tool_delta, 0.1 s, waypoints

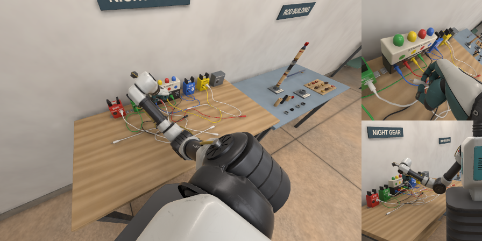R -126 500 577, -18 98 7, 59 5 81, 0, tips 18 36 106, 18 57 107, 6 45 62, -10 43 56, -22 42 51. Base. Head -51 49. Camera 627, 1 76 65, 100 -1 0

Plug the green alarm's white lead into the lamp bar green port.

R504508506498510519500t501510494i502490494m500499501r501500500l501499501 B500501500 E501500
